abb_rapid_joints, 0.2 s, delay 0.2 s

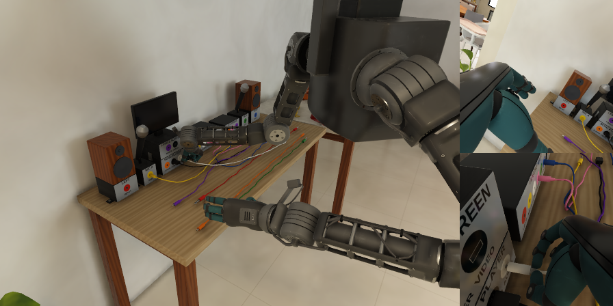R joints 5 14 9 81 -23 -87 142, 453 -532 30, 45 -24 -86, -74 -64 -20, 0, tips 17 36 107, 22 53 107, 7 45 63, -10 43 56. L joints -31 51 -15 134 61 -11 35, 346 101 246, 9 -89 -44, -99 -2 -15, 96, tips 15 12 123, 21 -106 124, 4 -106 125, -13 -107 122. Torso joints 491. Base. Camera 447 744 726, -14 -88 -46, -99 16 -1
T_ROB_R: MoveAbsJ [4.6,14.1,9.5,81.2,-22.8,-86.9,141.5], vmax, fine, tool0;
T_ROB_R: g_MoveTo 0.0;
T_ROB_R: Set_thumb [16.6,35.8,106.9];
T_ROB_R: Set_index [22.2,52.8,107.0];
T_ROB_R: Set_middle [6.8,45.2,62.9];
T_ROB_R: Set_ring [-10.2,42.8,55.5];
T_ROB_L: MoveAbsJ [-30.6,50.7,-15.0,133.6,61.4,-10.7,34.7], vmax, fine, tool0;
T_ROB_L: g_MoveTo 96.0;
T_ROB_L: Set_thumb [15.1,12.0,123.1];
T_ROB_L: Set_index [21.1,-105.7,124.2];
T_ROB_L: Set_middle [4.0,-106.2,125.3];
T_ROB_L: Set_ring [-12.5,-106.9,121.5];
Set_torso [490.9];
Set_base [0.0,0.0,0.0];

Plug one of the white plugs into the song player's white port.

T_ROB_R: MoveAbsJ [5.7,14.7,9.7,80.7,-22.6,-86.9,140.7], vmax, fine, tool0;
T_ROB_R: Set_thumb [18.5,44.7,102.8];
T_ROB_R: Set_index [21.0,45.7,103.7];
T_ROB_R: Set_middle [6.8,45.3,62.8];
T_ROB_R: Set_ring [-10.2,43.0,56.0];
T_ROB_L: MoveAbsJ [-29.9,50.1,-15.3,133.4,61.3,-11.2,34.7], vmax, fine, tool0;
